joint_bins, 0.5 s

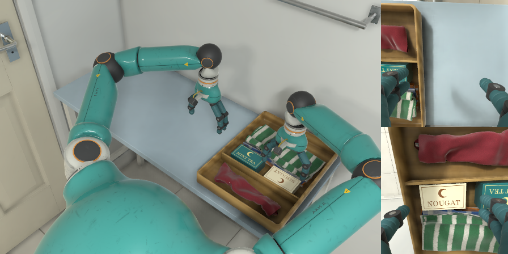R joints 138 54 -97 90 -69 81 152, 550 -89 98, -1 0 -100, 1 100 0, 106, tips 0 -62 145, 12 61 147, -12 61 147. L joints 120 70 -66 102 -78 100 150, 520 188 142, 0 0 -100, 2 100 0, 108, tips 0 63 145, 12 -62 147, -12 -62 147. Torso joints 314. Base. Camera -223 -366 966, 56 47 -68, 65 -76 1

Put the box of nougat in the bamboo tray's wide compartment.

149 134 139 142 143 147 144 216 128 128 128 128 128 128 128 128 128 128 128 128 128 128 128 128 219 128 128 128 128 128 128 128 128 128 128 128 128 128
